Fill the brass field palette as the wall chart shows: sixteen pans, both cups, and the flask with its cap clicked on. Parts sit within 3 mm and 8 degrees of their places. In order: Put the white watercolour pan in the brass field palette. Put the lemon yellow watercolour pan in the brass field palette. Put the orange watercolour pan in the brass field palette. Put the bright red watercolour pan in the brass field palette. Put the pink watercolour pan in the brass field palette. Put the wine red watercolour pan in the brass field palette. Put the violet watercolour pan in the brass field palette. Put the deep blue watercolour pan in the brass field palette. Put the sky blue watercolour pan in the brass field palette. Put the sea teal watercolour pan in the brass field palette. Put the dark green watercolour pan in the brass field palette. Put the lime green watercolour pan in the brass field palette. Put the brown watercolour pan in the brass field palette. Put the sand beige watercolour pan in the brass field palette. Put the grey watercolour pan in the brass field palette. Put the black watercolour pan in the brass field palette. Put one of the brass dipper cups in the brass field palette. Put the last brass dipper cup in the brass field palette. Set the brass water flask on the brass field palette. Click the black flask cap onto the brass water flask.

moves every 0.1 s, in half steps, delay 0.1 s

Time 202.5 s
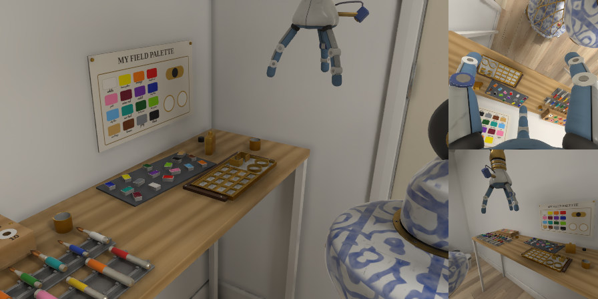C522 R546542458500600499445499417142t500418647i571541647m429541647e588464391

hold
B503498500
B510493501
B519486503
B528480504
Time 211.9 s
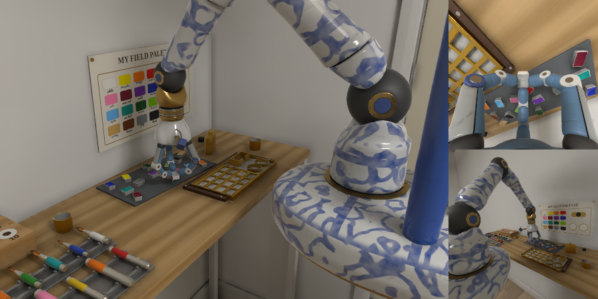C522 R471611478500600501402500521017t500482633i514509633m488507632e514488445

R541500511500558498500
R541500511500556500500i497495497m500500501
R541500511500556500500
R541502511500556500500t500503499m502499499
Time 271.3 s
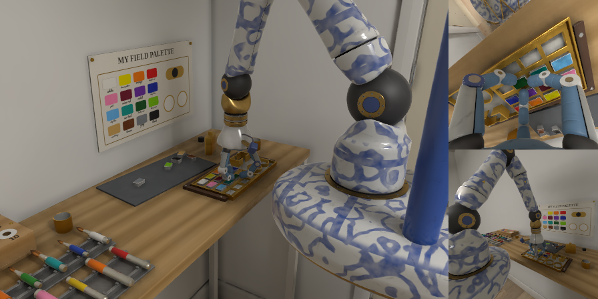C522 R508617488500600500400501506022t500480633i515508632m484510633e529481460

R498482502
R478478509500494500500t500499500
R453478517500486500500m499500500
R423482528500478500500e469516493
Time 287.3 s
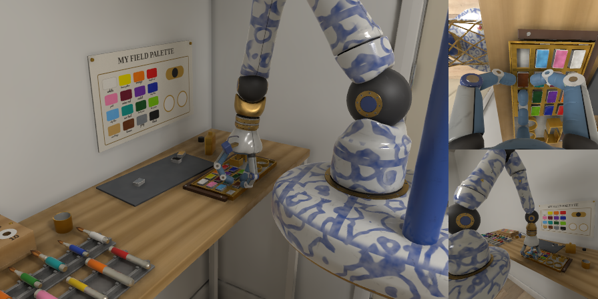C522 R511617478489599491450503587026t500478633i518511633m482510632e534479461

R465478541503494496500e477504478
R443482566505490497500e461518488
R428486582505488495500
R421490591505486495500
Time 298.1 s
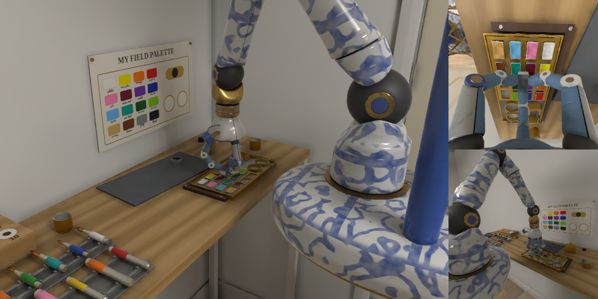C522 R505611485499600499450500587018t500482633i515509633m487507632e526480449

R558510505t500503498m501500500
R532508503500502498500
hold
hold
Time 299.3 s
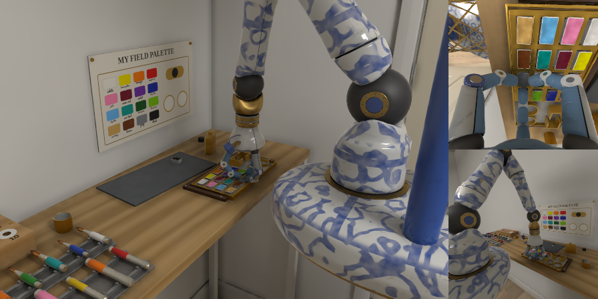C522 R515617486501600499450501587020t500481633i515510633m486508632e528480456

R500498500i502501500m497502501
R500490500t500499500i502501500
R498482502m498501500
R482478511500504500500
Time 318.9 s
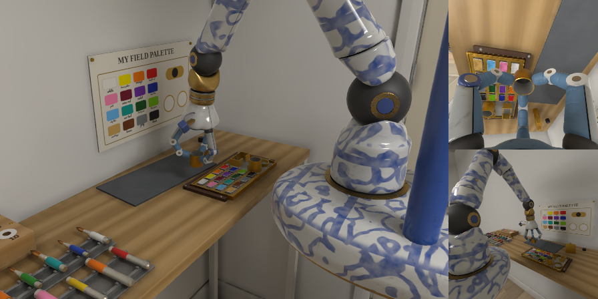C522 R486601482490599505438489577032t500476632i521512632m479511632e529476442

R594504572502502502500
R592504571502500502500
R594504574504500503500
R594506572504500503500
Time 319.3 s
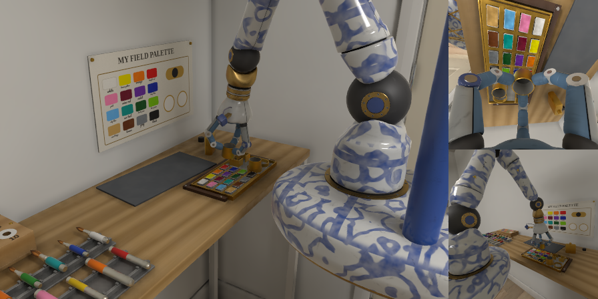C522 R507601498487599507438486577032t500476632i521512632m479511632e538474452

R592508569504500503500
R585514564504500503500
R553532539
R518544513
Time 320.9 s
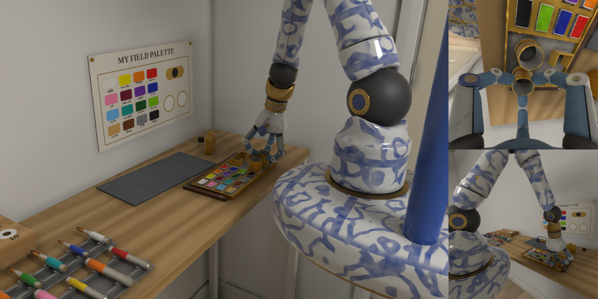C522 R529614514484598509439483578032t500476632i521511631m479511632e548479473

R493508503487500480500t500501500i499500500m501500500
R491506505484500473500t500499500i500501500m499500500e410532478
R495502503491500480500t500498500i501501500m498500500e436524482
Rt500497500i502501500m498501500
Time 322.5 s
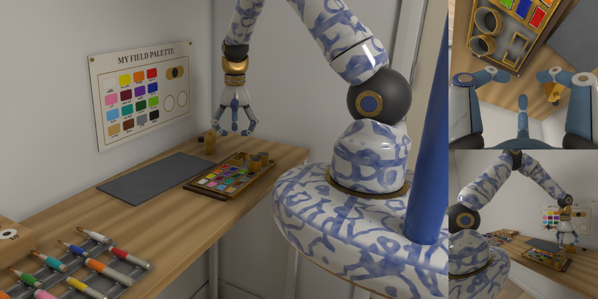C522 R505601529501600499412501548047t500469632i527516633m472515633e527488470

R426502547500462502500
R446508532502472502500
R473506518502486502500
hold
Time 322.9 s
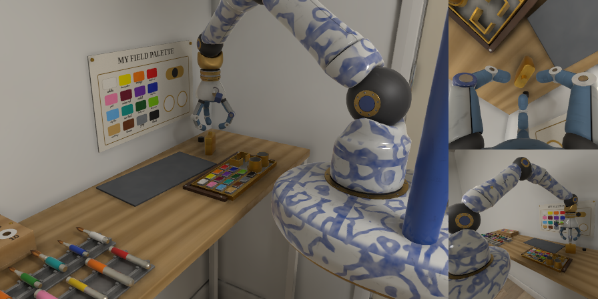C522 R489601539501600499402501521047t500469633i528516633m472515633e522498477

hold
hold
R500506500
R500516500502500502500
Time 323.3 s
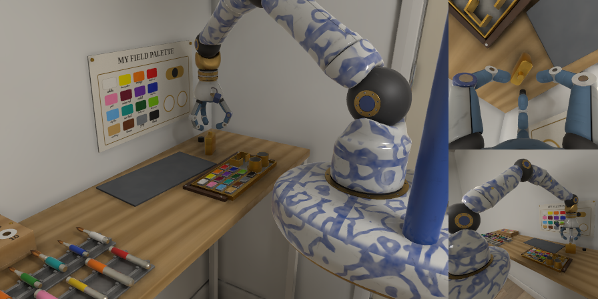C522 R488601540500600499402501519047t500469633i528516633m472515633e522499478

R500526500
R500532500e488516502
R500536500
R498532500
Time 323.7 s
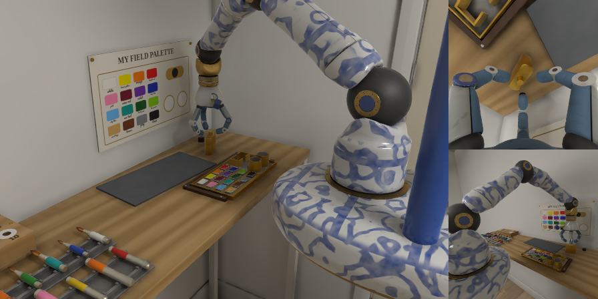C522 R488606540500600500402500519047t500469633i528516633m472515633e520501479

R502522500
Rt500502500i497499500m503499500
Rt500504500i495498500m505498500
Ri495497500
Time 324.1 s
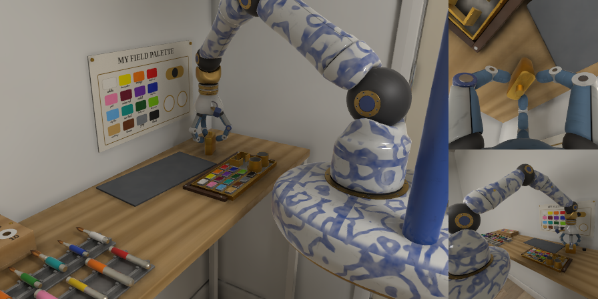C522 R488611540500600500402500519046t500469633i527516633m473515633e519504480

R500500500t500504500i496497500m504498500
Rt500506500i496497500m504497500
Ri495497500m504497500
Rt500499500m504497500
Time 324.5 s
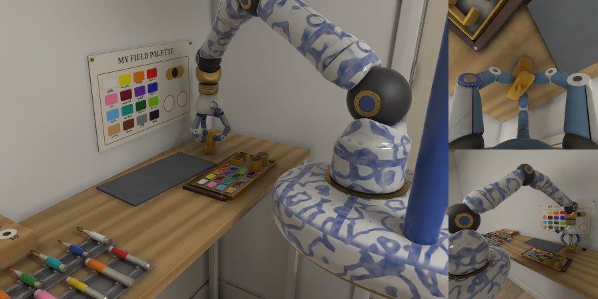C522 R488611540499600500402499519035t500474633i522513633m478513633e519504480

Rt500500498i498498498m502499498
Rt500503497i496497496m504497496
Rt500506497i495496496m505497496
hold
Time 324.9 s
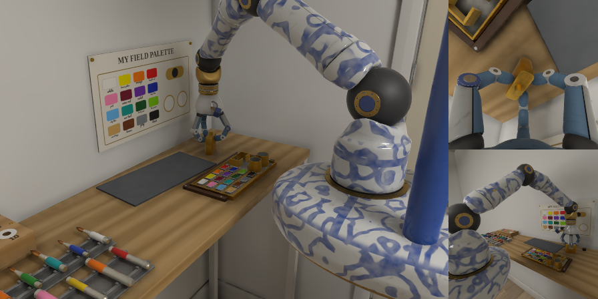C522 R488611540500600500402500519031t500474632i519511632m481512632e519504480

Rt500507497i496496498m504496498
R500496500i497495498
R500482500m502495499
R502468498
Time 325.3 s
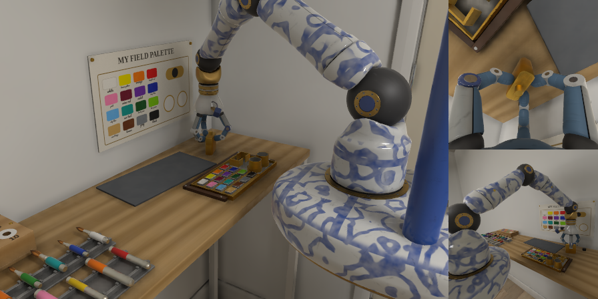C522 R488611540499600500402500519027t500475632i517511631m483511631e519504480

R514464486499506504500
R531466473499514508500
R554468454498522514500
R573474439499528520500
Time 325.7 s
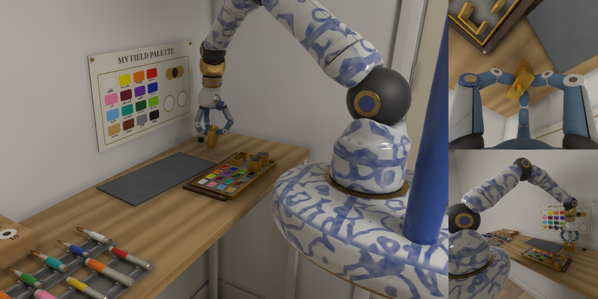C522 R491604537496600500403496524027t500475632i517511631m483511631e523497476

R580482432501532520500i498494498m502494498
R576490433501530520500
R561502445499524516500
R547508461498518510500
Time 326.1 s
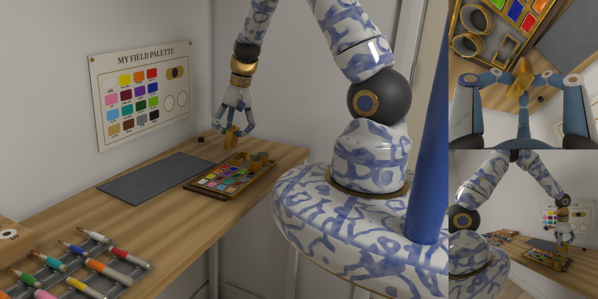C522 R506600523481598504412481545027t500475632i517511631m483511631e539480469

R524508479499510504500
R507502493
Ri499494498m501494498
hold
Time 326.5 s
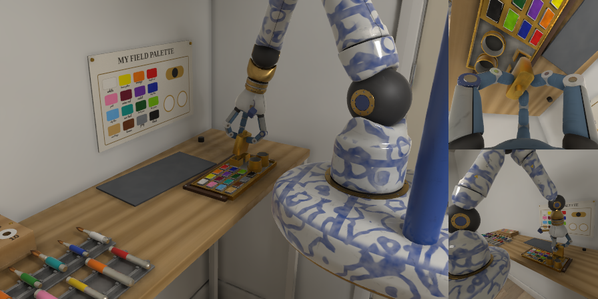C522 R512602518477597506418477552027t500475632i517511632m483511631e545477467

R500500500
R500504500500500502500
R500508500501500504500
R500510500
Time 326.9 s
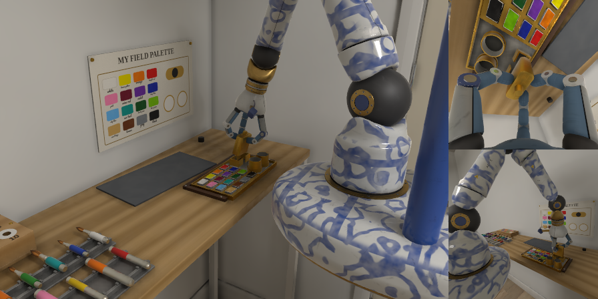C522 R512602518476597506418477552027t500475632i517511632m483511631e545477468

R500510498
R500508500
R502504502
R502502502502500500500
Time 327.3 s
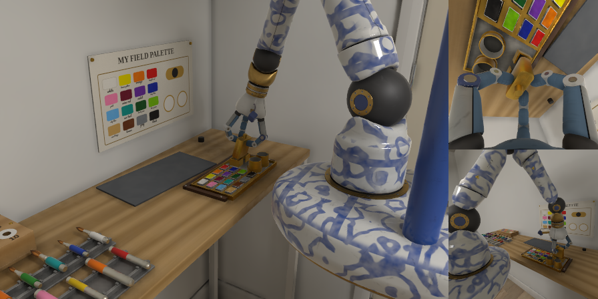C522 R512604518475597506418476552027t500475632i517511632m483511631e545478469

R500502498509500495500
R499502494513500494500
R499500492509500495500
R501500494503500496500
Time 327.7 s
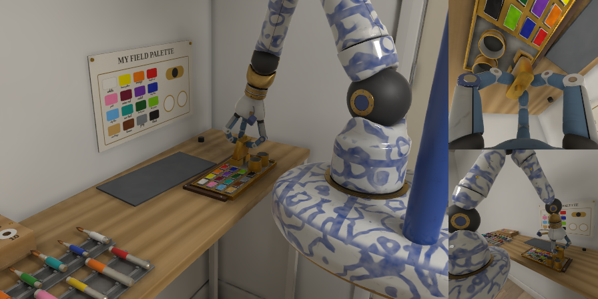C522 R512605518478597512417475550027t500475632i517510632m483511632e544477468

R498502500497500491500
R496504501494500487500
R493506503492500487500
R493508503492500487500
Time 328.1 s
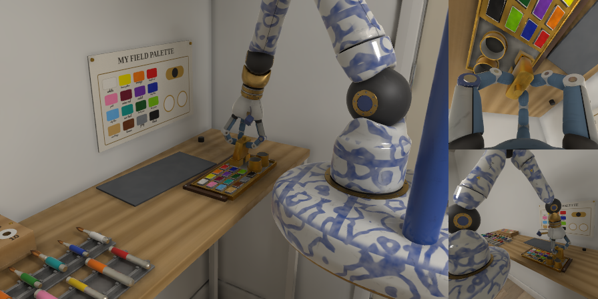C522 R512606518484598510416482551027t500475633i517511632m483511632e540478466

R493510505492500487500
R493510503492500487500
R495510503494500489500
R497508504495500491500
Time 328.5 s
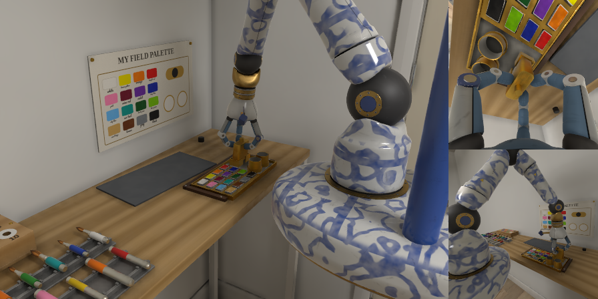C522 R511608518494600503415493552027t500475633i517511632m483511632e532483466

R498508502497500493500t500507497i495496497m505497497
R498506502
R500504500
hold
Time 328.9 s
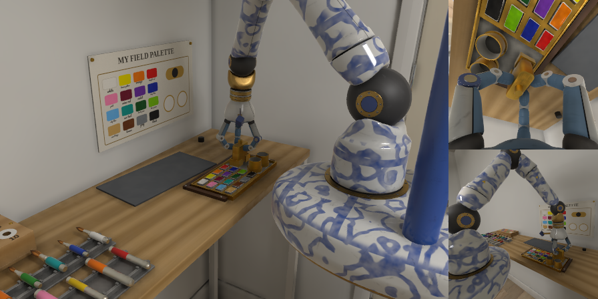C522 R510609519498600502414497552026t500475632i515511631m485511631e528485467

R500500500i497495497m502495498
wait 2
Rt500505498i498496498m501496498
Rt500502499i499499499m500499499
Rt500499500i501500500m499500500
R500500500t500499500i501501500m499501500
Rt500498500i502501500m498501500
Rt500498500i503501500m498501500
Rt500495500i507503500m494503500
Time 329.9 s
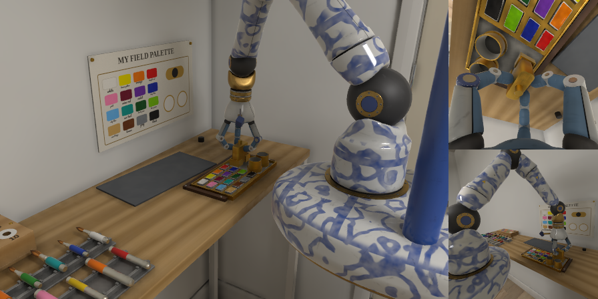C522 R511610519497600502414497552028t500474633i516512631m484512631e528486467

Rt500497500i507502501m494502501
Rt500500499m494501501
Rt500502500i503500501
Rm498500501
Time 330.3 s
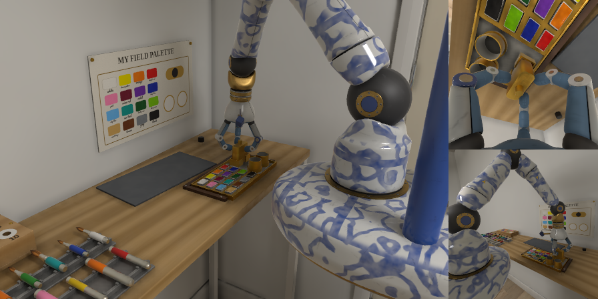C522 R511610519497600502414497552039t500470633i523514632m478514632e528486467

hold
R500494500
R500466500e503488480
R497440504t500503500i498498500m502498500
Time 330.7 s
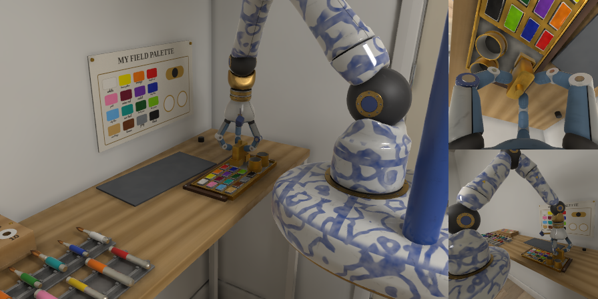C522 R511609519498600502415497552040t500472633i524514632m476514632e528485467

R487450518500498500500t500506500i496497500m504497500
R473480540500494500500t500505500
R457500564500492500500t500504500i496498500m504498500
R445506578502490500500t500500499i498499499m502499499
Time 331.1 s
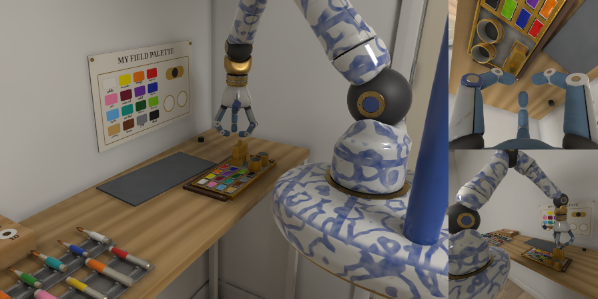C522 R506600525497600502413497549031t500477633i520512632m479512632e529484465

R442512586502488502500t500502498i496498498m504497498
R441516588502488502500t500498500i499500500m501500500
R443520588504488503500t500501500i497499499m503499499
R442526586504488503500t500501501i501500501m499501501
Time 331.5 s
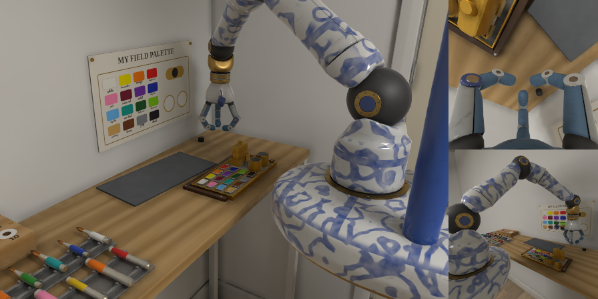C522 R494603543497600502409497542026t500477632i518510631m482510632e523497476

R444532582503488505500t500501500i499499500m501499500
R449538577503490505500i501500501m499500501
R463540557502494502500
R478540535502496502500t500500501i501501501
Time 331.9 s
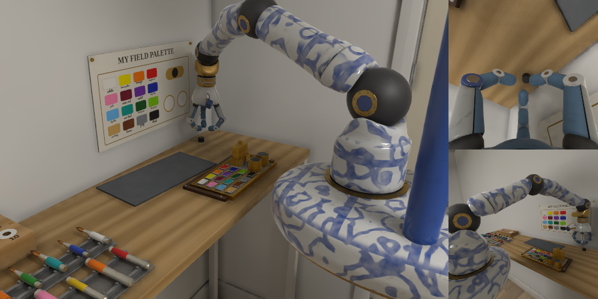C522 R483610560496600502406495534025t500478632i517510632m482510632e520516489

R489524517
R497508506
hold
hold
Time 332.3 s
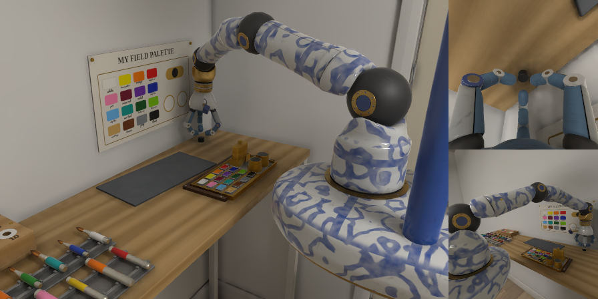C522 R481614563495600503406494533026t500478633i518511633m482510632e520526493

R500506500502500500500
R498514500
R498522500
R500524500
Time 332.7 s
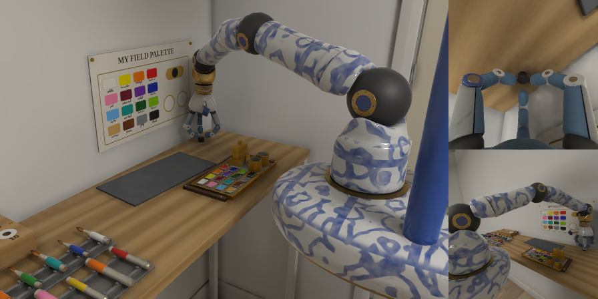C522 R480616563495600504406494533026t500478633i518511633m482510632e519526493

R502518500
hold
hold
Rt500503499i498498500m502499500
Rt500506499i496497500m504498500
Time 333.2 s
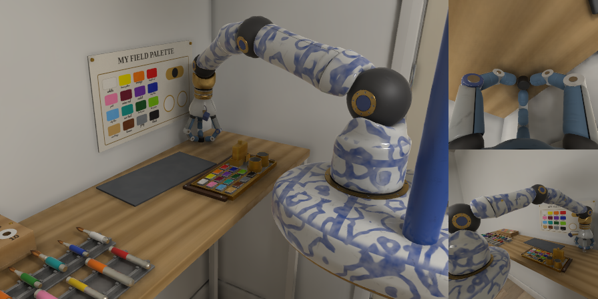C522 R481619563495600504406494533026t500479633i518511633m482510632e519528494

R500500500t500505500i496497500
Rt500504500i495498500m504498500
Rt500499500i499500500m500499500
Rt500505496i491495494m509495494
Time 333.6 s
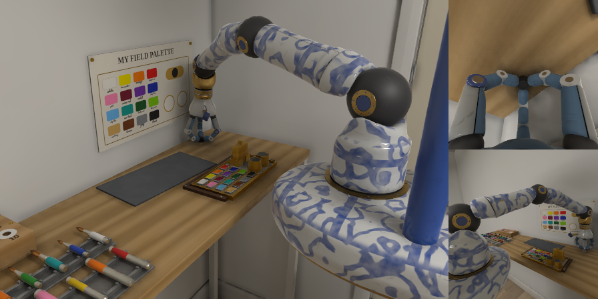C522 R481619563495600504406494533018t500484633i515508633m485509633e519528494

Rt500512491i483490485m517490486
Rt500517488i478487479m522488480
R500496500i479488481m521488482
R500484500
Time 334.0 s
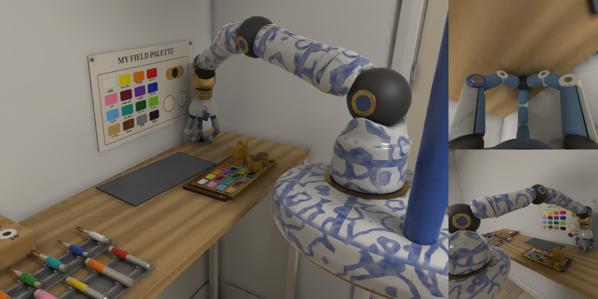C522 R481620563495600504406494533015t500484632i514507632m487508631e519528494

R500470498
R508458487500498500500
R518452475500496500500
R534448451500494498500e503412456
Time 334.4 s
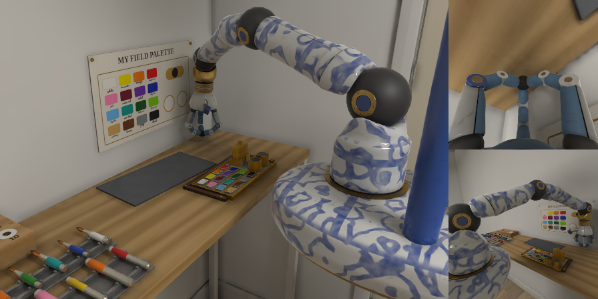C522 R482613561494600504406494532015t500484632i514507632m487508631e519523492

R550452429498490498500e509398443
R558458416496488497500
R563464413497488495500
R563472409497488495500
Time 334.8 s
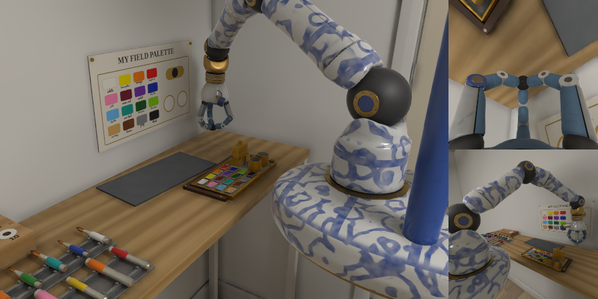C522 R492603546495600503403494525015t500484632i514507632m487508631e522502481

R563478409497488495500
R563482411497488495500
R560488416497490495500
R550496431497492495500
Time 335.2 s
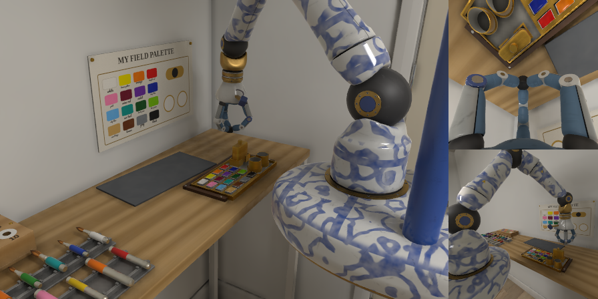C522 R506599527496600502402496517015t500484632i514507632m487508631e530485469

R535502449498492498500
R518504475498496498500
hold
R500500500
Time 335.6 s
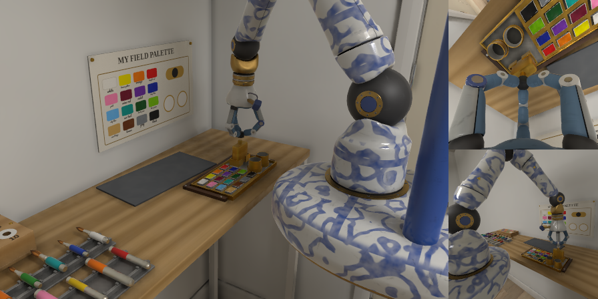C522 R512599517498600501401498513015t500484632i514507632m487508631e535479463

R500500500
hold
R500504500
R500510500
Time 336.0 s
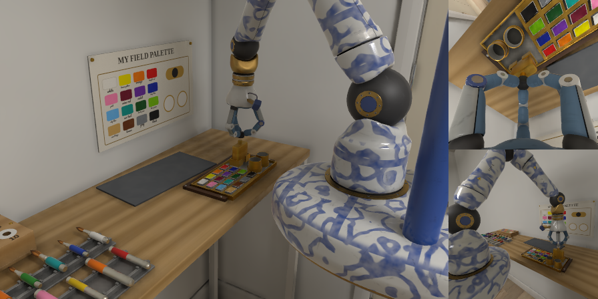C522 R512599518498600501401498513015t500484632i514507632m487508631e535479463

R500512502
R500510502
R500510500
R500512500
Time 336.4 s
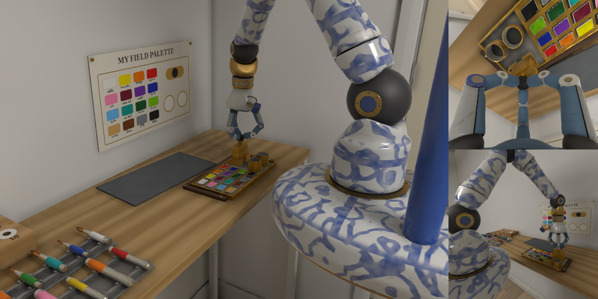C522 R512601518498600501401498513015t500484632i514507632m487508631e534480464

R500510500
R500508500
hold
hold
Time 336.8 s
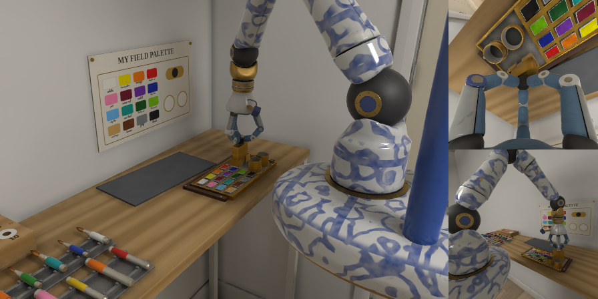C522 R512603518498600501401498513015t500484632i514507632m487508631e534481466

R500500500
R500508500
R500516500
R500520498
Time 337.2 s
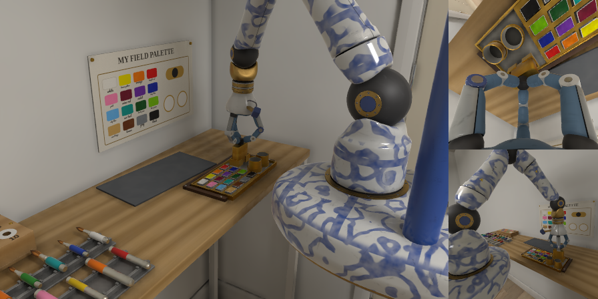C522 R512604518498600501401498513015t500484631i514508632m487508631e533482466

R500524500500500500500
R500526500
R500528500
hold
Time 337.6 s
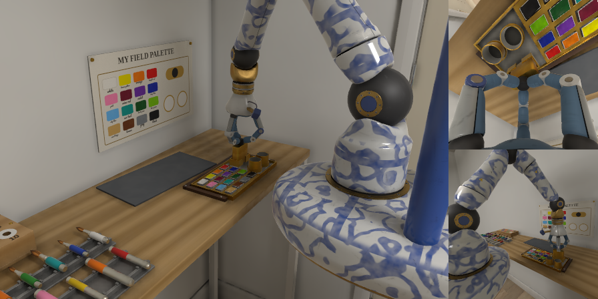C522 R512605518497600502401497513016t500484630i514508630m486508630e533482466

hold
R500516498e488508500
R500506498
R500498500
R500492500
